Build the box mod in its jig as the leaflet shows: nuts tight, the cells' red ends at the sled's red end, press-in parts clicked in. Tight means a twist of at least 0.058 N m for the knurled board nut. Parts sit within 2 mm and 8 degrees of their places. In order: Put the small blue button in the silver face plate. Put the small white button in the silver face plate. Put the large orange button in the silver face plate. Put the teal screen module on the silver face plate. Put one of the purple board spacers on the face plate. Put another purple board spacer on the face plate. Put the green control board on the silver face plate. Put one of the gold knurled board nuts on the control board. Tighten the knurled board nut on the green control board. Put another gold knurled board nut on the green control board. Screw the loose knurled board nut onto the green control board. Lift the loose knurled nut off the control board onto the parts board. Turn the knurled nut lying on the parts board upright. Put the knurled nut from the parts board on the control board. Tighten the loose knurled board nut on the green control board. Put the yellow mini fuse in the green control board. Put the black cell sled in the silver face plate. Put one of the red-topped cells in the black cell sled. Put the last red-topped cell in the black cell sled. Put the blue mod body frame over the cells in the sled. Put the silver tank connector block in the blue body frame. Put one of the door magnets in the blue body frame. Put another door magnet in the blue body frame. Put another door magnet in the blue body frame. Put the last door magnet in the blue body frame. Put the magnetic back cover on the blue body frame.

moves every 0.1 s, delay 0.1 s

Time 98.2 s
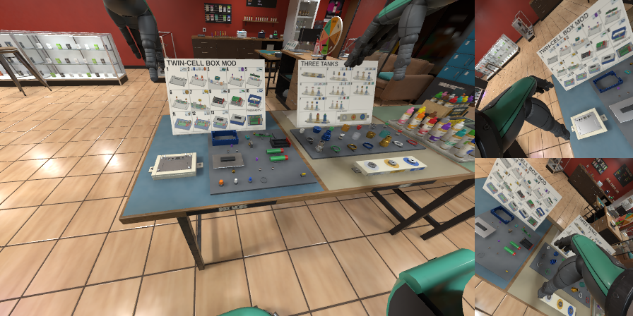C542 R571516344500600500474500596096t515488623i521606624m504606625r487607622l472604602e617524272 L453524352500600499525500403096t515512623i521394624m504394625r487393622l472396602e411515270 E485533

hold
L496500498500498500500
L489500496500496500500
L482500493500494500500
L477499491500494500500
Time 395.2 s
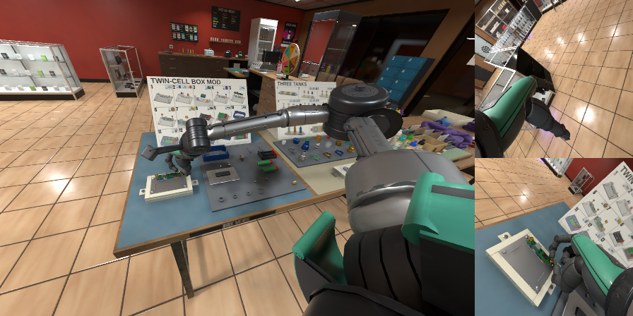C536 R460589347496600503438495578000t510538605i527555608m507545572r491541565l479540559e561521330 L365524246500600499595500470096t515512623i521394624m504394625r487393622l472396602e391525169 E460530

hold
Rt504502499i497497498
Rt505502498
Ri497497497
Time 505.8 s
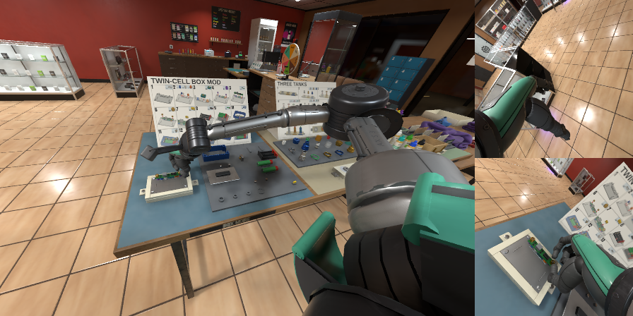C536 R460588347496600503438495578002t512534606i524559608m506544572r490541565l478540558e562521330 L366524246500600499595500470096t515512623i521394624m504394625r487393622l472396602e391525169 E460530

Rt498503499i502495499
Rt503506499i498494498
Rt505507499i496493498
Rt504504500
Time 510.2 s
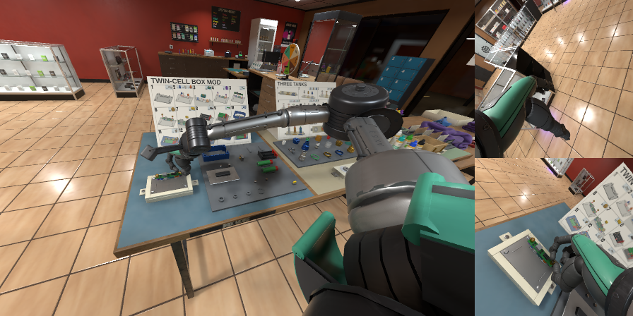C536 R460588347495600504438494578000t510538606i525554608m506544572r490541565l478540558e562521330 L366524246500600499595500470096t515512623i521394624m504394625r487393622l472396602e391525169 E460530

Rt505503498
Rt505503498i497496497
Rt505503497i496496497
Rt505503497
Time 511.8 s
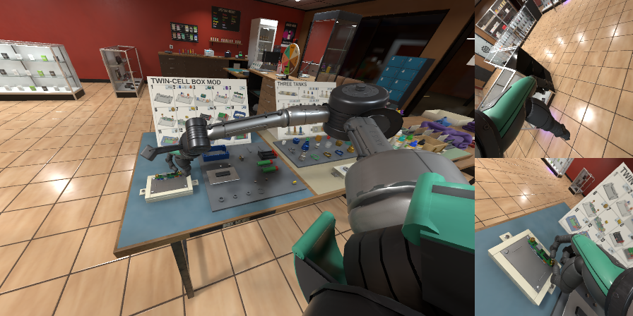C536 R460588347496600503438495578000t508535606i527556608m506544572r490541565l478540558e562521330 L365524246500600499595500470096t515512623i521394624m504394625r487393622l472396602e391525169 E460530

Rt505507499i496493498
Rt505505499
hold
Rt504503499i497497498
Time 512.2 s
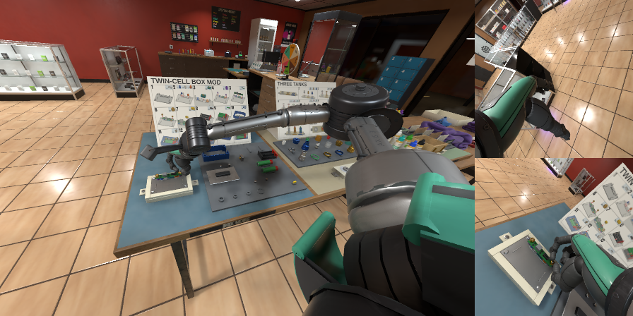C536 R460588347496600504438494578000t511538606i525553608m506544572r490541565l478540558e562521330 L366524246500600499595500470096t515512623i521394624m504394625r487393622l472396602e391525169 E460530

Rt505503498
Ri496497497
Rt506503497
Rt506503497i497496497
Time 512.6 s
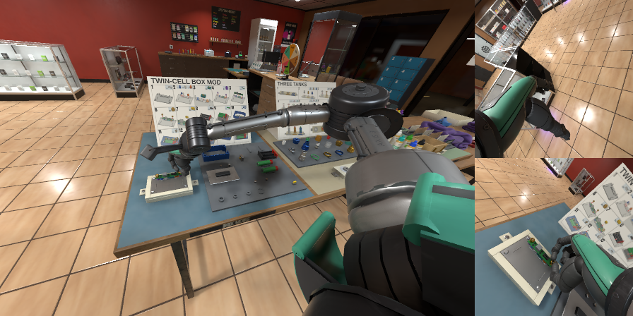C536 R460588347496600503438494578000t513537606i522555608m506544572r490541565l478540558e562521330 L365524246500600499595500470096t515512623i521394624m504394625r487393622l472396602e391525169 E460530

Ri498496498
Rt504505498
Rt501500500i499500500
Rt501498500i499503500
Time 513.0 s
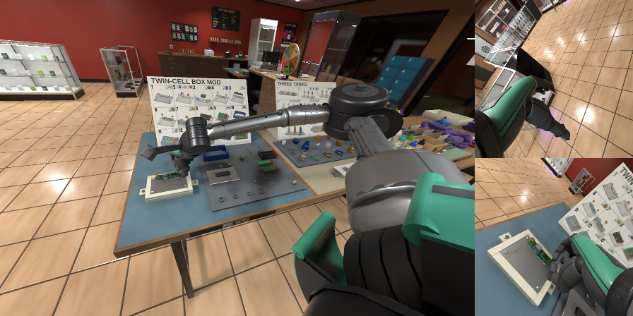C536 R460588347496600503438495578000t518536606i519556608m506544572r490541565l478540558e562521330 L366524246500600499595500470096t515512623i521394624m504394625r487393622l472396602e391525169 E460530

Rt501497500i499505500
Rt499497500i501504500
Rt495499500i504502500
Rt492501500i508498500
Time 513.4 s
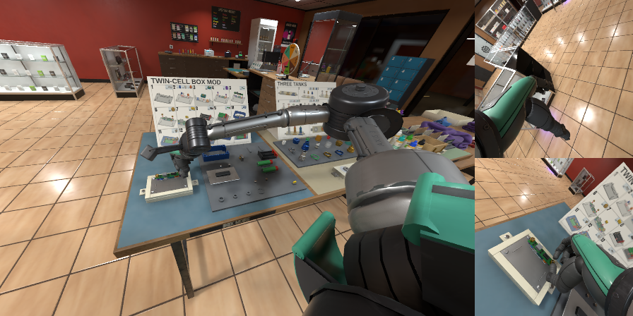C536 R460588347496600503438495578004t518533606i519560608m506544572r490541565l478540558e562521330 L366524246500600499595500470096t515512623i521394624m504394625r487393622l472396602e391525169 E460530

Rt491502500i508496500
Rt495502500
Rt500504499i500495499
Rt504506499i496494498
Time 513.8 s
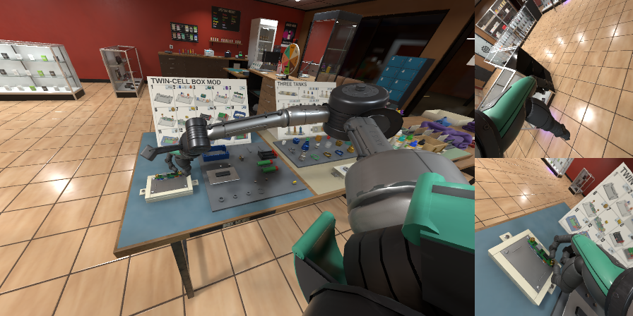C536 R460588347496600503438495578000t509535606i528556608m506544572r490541565l478540558e562521330 L366524246500600499595500470096t515512623i521394624m504394625r487393622l472396602e391525169 E460530

Rt504507499i495493498
Rt504504500i497496499
Rt504503499
Rt505503498i498496497
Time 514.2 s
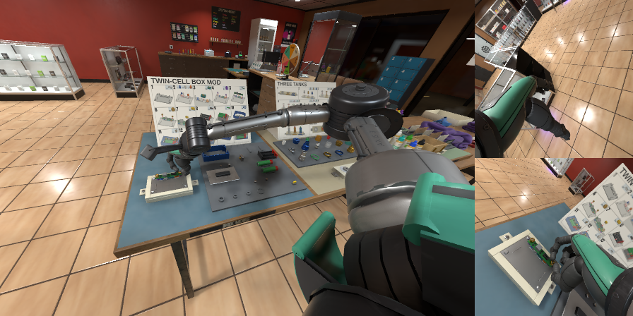C536 R460588347495600504438494578000t511538606i524554609m506544572r490541565l478540558e561521330 L366524246500600499595500470096t515512623i521394624m504394625r487393622l472396602e391525169 E460530

Rt505503498i497496497
Rt505503498i496497497
Rt505504497
Rt505504497i497496497
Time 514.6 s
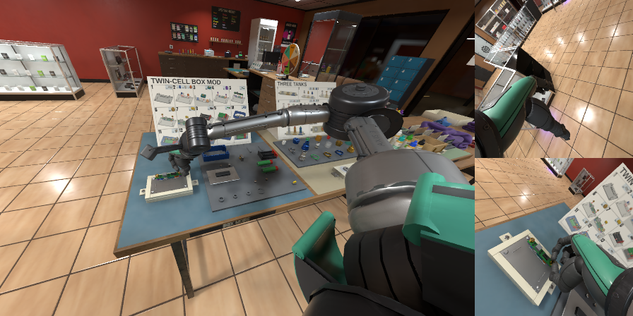C536 R460588347496600503438494578000t514536606i521555608m506544572r490541565l478540558e562521330 L365524246500600499595500470096t515512623i521394624m504394625r487393622l472396602e391525169 E460530

Ri499496498
Rt504505497
Rt502499499i500502500
Rt502497499i499505500
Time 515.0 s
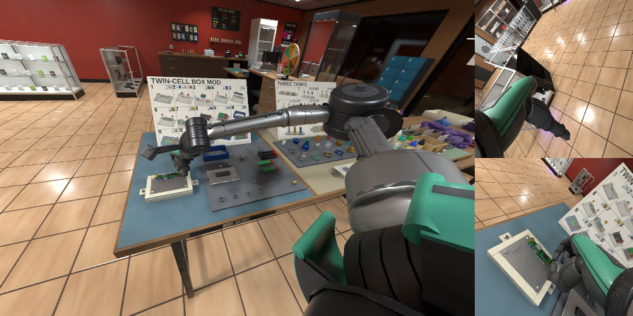C536 R460588347496600503438495578000t518536606i519556608m506544572r490541565l478540558e562521330 L366524246500600499595500470096t515512623i521394624m504394625r487393622l472396602e391525169 E460530

Rt500497500
Rt496498500i502503500
Rt492500500i506499500
Rt491501500i509497500
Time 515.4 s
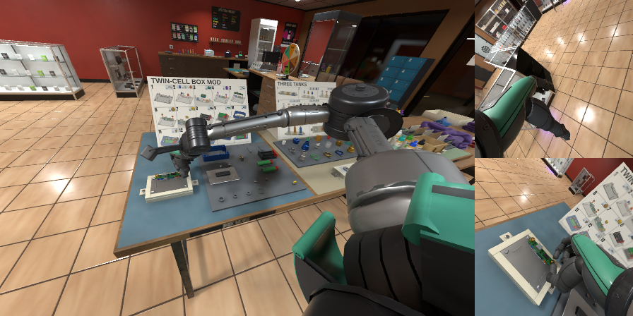C536 R460588347496600503438495578004t516533605i520560608m506544572r490541565l478540558e562521330 L366524246500600499595500470096t515512623i521394624m504394625r487393622l472396602e391525169 E460530

Rt493502500i506496500
Rt498503500i502495499
Rt502506499i497494498
Rt505507499i496493498
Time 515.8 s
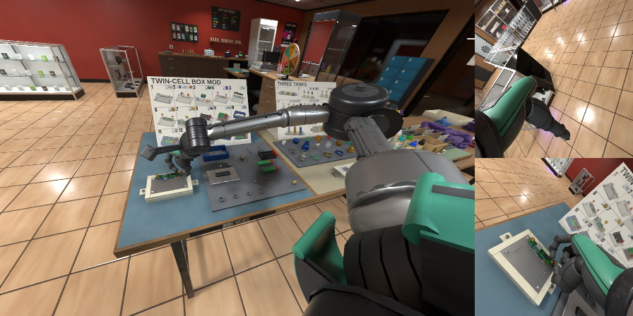C536 R460588347496600503438495578000t509537605i526554607m506544572r490541565l478540558e562521330 L365524246500600499595500470096t515512623i521394624m504394625r487393622l472396602e391525169 E460530

hold
Rt504503499i497496499
Rt504503498
Rt505503498i497497498
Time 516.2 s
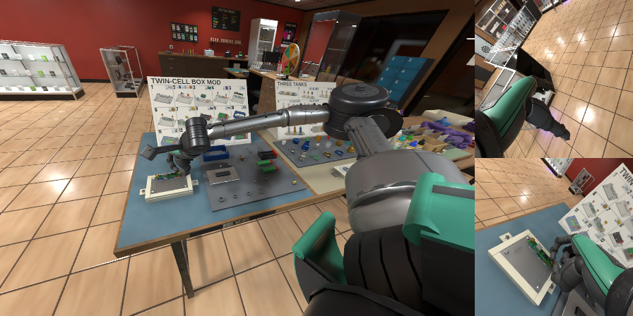C536 R460588347495600504438494578000t511538606i524554608m506544572r490541565l478540558e561521330 L365524246500600499595500470096t515512623i521394624m504394625r487393622l472396602e391525169 E460530

Rt505503498i497497497
Rt506504497
Ri497496497
Rt505504498
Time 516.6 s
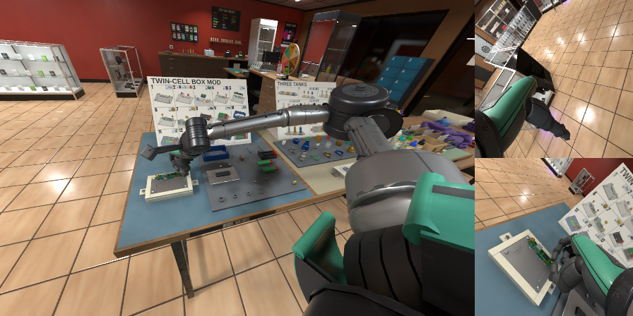C536 R460588347496600504438495578000t516536606i520556608m506544572r490541565l478540558e562521330 L366524246500600499595500470096t515512623i521394624m504394625r487393622l472396602e391525169 E460530

Ri499496498
Rt501499500i500501500
Rt501498500i499504500
Rt501497500i499505500
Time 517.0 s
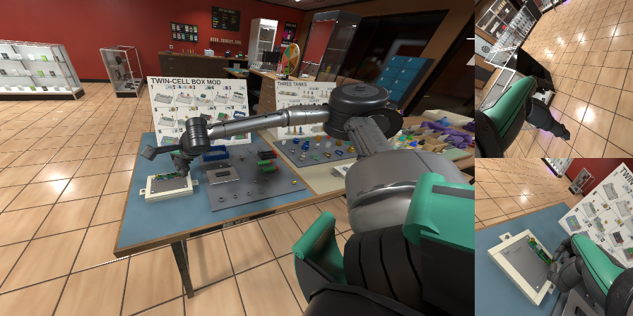C536 R460588347496600503438495578000t518536606i519556608m506544572r490541565l478540558e562521330 L366524246500600499595500470096t515512623i521394624m504394625r487393622l472396602e391525169 E460530

Rt498498500i501504500
R500499500t494499500i505501500
Rt491501500i508498500
Rt492502500i508496500
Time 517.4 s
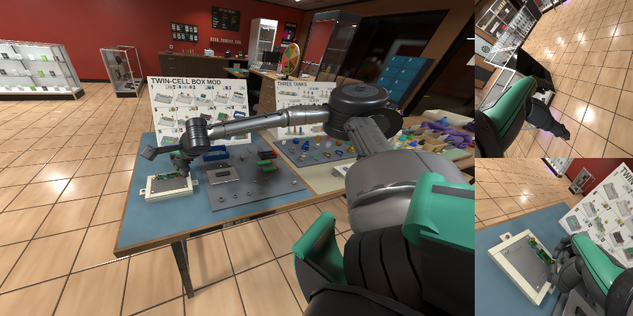C536 R460588347496600503438495578003t513534606i523560608m506544572r490541565l478540558e562521330 L366524246500600499595500470096t515512623i521394624m504394625r487393622l472396602e391525169 E460530

Rt496503500i504495500
Rt501505499i499494499
Rt504506499i496493498
Rt505505499i496495498
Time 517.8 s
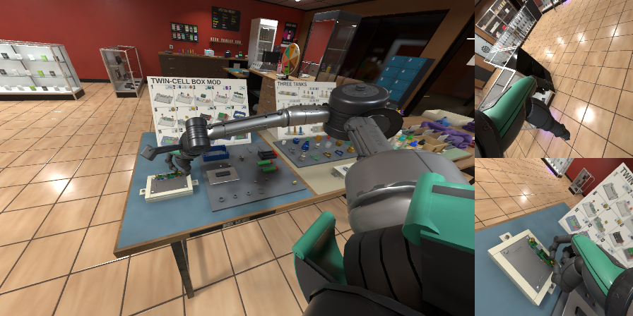C536 R460588347496600503438495578000t510538605i526554607m506544572r490541565l478540558e562521330 L366524246500600499595500470096t515512623i521394624m504394625r487393622l472396602e391525169 E460530

hold
Rt504503499
Rt504503498i497496497
Rt505503498
